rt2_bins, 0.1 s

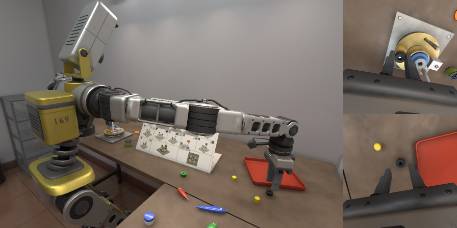R 356 -682 54, 0 0 -100, 88 47 0, 39. L 299 244 80, 0 0 -100, 16 -99 0, 23. Base. Camera -273 -723 453, 75 60 -28, 63 -78 1

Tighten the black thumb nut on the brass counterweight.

0 128 128 128 128 128 128 164 128 128 128 128 128 109 255 128 128 128
